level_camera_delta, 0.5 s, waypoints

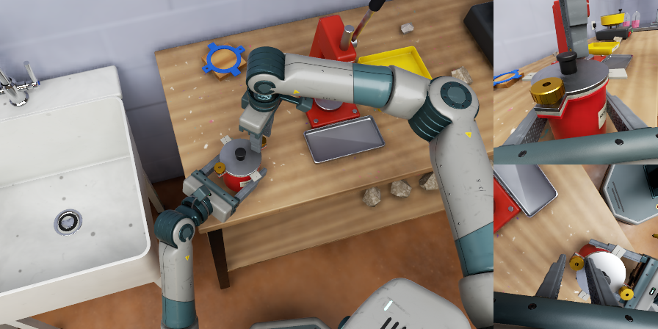R 39 929 523, 0 100 0, -48 0 -88, 37. L 5 1013 504, 61 25 75, 78 0 -63, 89. Base. Camera 1055, 1 90 44, 100 -1 0

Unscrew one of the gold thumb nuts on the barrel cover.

R500499499500607500500 L500500500498500501490 B500500500
